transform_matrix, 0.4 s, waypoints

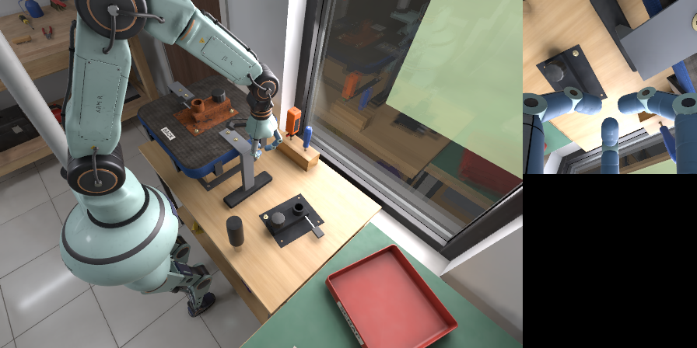R 408 -132 265, 0 -1 -100, 90 44 -1, 19, tips 0 -18 132, 15 9 133, -15 9 133. Base. Camera 12 -586 916, 40 46 -79, 75 -66 0
matrix: -0.441 0.897 -0.002 0.408 0.897 0.441 -0.011 -0.132 -0.009 -0.006 -1.000 0.265; gripper: 0.019; thumb: 0.000 -0.018 0.132; index: 0.015 0.009 0.133; middle: -0.015 0.009 0.133
base: 0.000 0.000 0.000

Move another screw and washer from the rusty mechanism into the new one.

matrix: -0.400 0.916 -0.008 0.435 0.916 0.400 -0.006 0.007 -0.002 -0.010 -1.000 0.311; gripper: 0.020; thumb: 0.000 -0.017 0.132; index: 0.015 0.009 0.132; middle: -0.015 0.009 0.132
